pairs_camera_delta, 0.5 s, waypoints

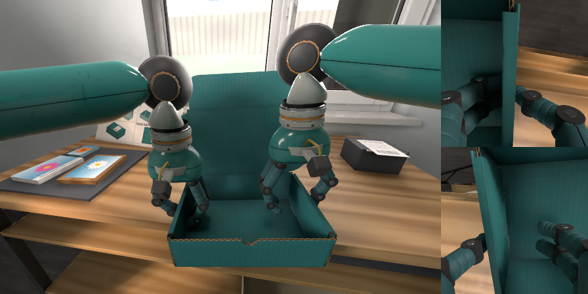R 136 99 308, 11 91 40, -99 9 9, 48, tips 0 -33 146, 12 33 147, -12 32 147. L -74 131 322, 0 91 41, -100 -2 4, 4, tips 0 4 143, 12 -17 146, -12 -17 146. Base. Head 8 24. Camera 1063, 0 -91 -41

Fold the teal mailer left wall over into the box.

R: position x=-5 y=-52 z=-3 rotation rx=-0.3 ry=+1.4 rz=+0.4 grip=-22 thumb thumb_x=+0 thumb_y=+15 thumb_z=-3 index index_x=+0 index_y=-14 index_z=-2 middle middle_x=+0 middle_y=-14 middle_z=-2 | L: position x=-16 y=-17 z=+42 rotation rx=-0.1 ry=+2.3 rz=+1.4 grip=-4 thumb thumb_x=+0 thumb_y=-21 thumb_z=-13 index index_x=+0 index_y=+14 index_z=-5 middle middle_x=+0 middle_y=+14 middle_z=-5 | base forward=+0 left=+0 turn_left=+0.0 | head pan=-0.2 tilt=-0.1
